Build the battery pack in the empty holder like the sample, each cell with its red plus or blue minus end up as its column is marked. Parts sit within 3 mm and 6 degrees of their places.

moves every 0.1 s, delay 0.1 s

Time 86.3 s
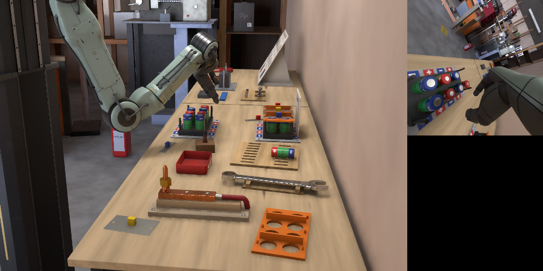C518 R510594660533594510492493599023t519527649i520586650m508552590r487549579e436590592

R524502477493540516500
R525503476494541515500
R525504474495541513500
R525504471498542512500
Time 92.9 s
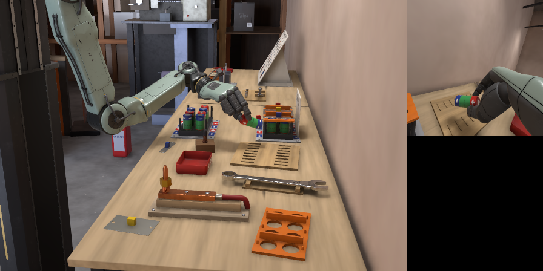C518 R527597617556580477539450422013t519535649i521579650m509554576r487551567e421593593

R467482547479476515500i504473490
R469484548478475515500
R470485550478474515500
R470488552478474515500
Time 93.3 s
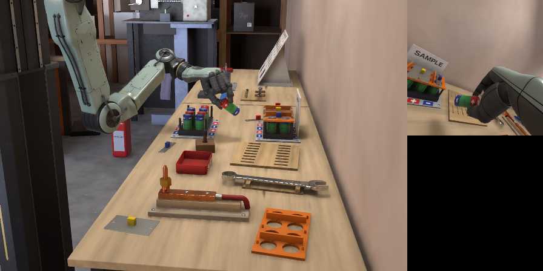C518 R510589640546583467577445467012t519535649i520579650m509554576r487551567e418593598

R471489554478474516500
R473492555477474516500
R475495556478474516500
R476497555478474516500
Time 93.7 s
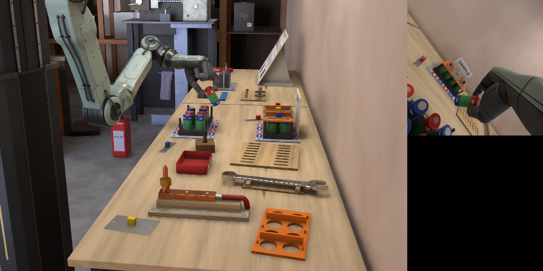C518 R500585661541580457591460511012t519535649i520579650m509554576r487551567e419589610

R477499554478475516500
R479502550481477515500
R482506541485481512500
R488508528490487509500
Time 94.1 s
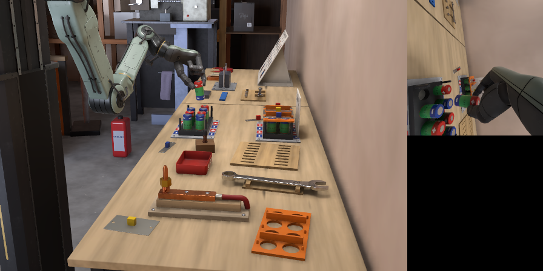C518 R491585682540574447586490551012t520535649i520579650m509554576r487551567e420583623

R493510515495492506500
R497509507498496503500
R499507502
R500504501
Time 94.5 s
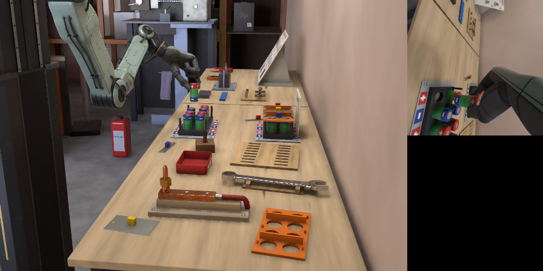C518 R488589688541573445580501560012t520535649i520579650m509554576r487551567e420582625

R500503500
hold
hold
R500500500
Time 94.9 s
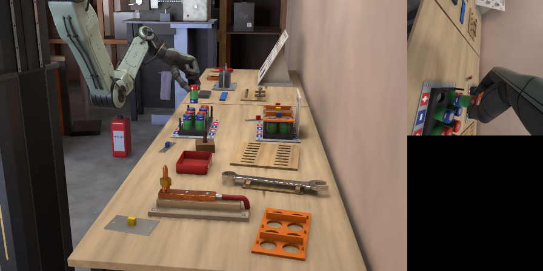C518 R488590689541573445580500560012t520535649i520579650m509554576r487551567e420582625

hold
hold
R500507499501500500500
R499516498502499501500
R499524498502499501500
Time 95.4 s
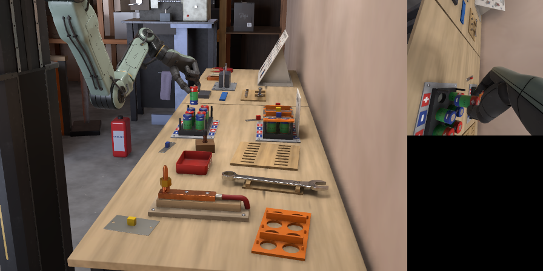C518 R488594688540574446580500560012t520535649i520579650m509554576r487551567e419583623

R499527499502499500500
R499525499502500500500
R499519500501500500500
R500514500
